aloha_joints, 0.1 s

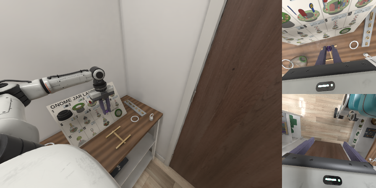R joints 153 69 -115 122 -54 107 -126, 296 -304 376, 0 0 -100, 0 100 0, 128. L joints 110 94 -108 102 89 -91 -88, 351 530 165, 0 0 -100, 100 -10 0, 22. Torso joints 399. Base. Head 40 32. Camera 139 58 589, 65 55 -53, 64 -77 0
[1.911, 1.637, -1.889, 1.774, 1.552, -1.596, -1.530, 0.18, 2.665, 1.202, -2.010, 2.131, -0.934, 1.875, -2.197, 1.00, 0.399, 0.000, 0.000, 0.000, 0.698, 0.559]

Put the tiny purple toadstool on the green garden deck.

[1.912, 1.639, -1.889, 1.775, 1.552, -1.596, -1.530, 0.00, 2.667, 1.203, -2.009, 2.132, -0.933, 1.875, -2.196, 1.00, 0.399, -0.058, 0.000, -0.002, 0.697, 0.559]
